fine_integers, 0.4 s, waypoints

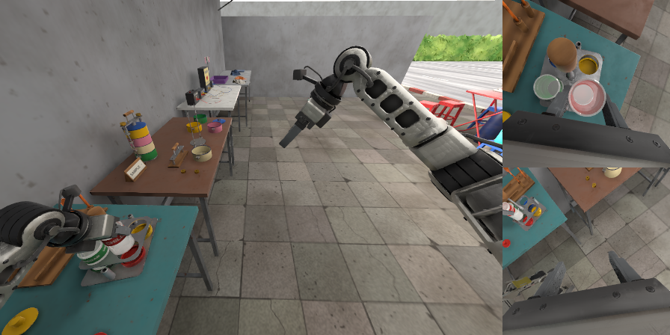R 531 -227 344, 31 41 -86, 77 -64 -2, 80. L 466 292 140, 47 -2 -88, -3 -100 0, 55. Base. Camera 125 -20 560, 78 -18 -60, -23 -97 0
53134,-22693,34427,-25488,-11943,-6894,8011,46583,29158,13994,30397,-534,7593,5500,0,0,0

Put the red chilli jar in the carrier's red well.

53118,-22678,34442,-25480,-11943,-6897,8011,46890,29061,13207,30383,-540,7627,5104,-16,5,0
